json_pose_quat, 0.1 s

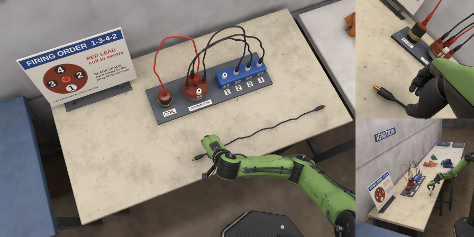R 446 -407 58, -7 -5 -100, 52 -85 1, 23, tips 15 28 124, 24 66 125, 6 66 125, -10 40 66. Base. Camera 525 -130 1242, 5 -31 -95, -99 -15 0
{"arm": {"position": [0.446, -0.407, 0.058], "rotation": [0.015, 0.962, 0.269, -0.043], "gripper": 0.023, "thumb": [0.015, 0.028, 0.124], "index": [0.024, 0.066, 0.125], "middle": [0.006, 0.066, 0.125], "ring": [-0.010, 0.040, 0.066]}, "base": [0.000, 0.000, 0.000]}

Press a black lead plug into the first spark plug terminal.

{"arm": {"position": [0.467, -0.393, 0.048], "rotation": [-0.003, 0.962, 0.274, -0.010], "gripper": 0.024, "thumb": [0.014, 0.027, 0.125], "index": [0.023, 0.065, 0.125], "middle": [0.006, 0.066, 0.126], "ring": [-0.010, 0.040, 0.065]}}
